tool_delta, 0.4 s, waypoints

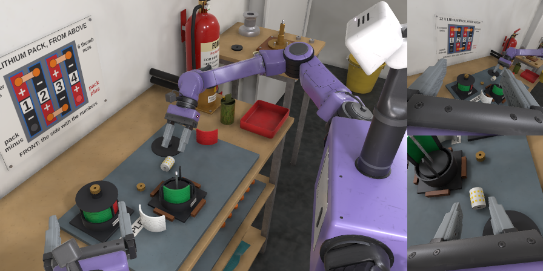R -93 774 907, -29 68 -68, -90 4 43, 46. L -179 484 387, -28 7 96, 96 0 28, 94. Base. Camera 849, 0 63 78, 100 0 0

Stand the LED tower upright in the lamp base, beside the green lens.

R490503509500505493500 L500500499 B500500500
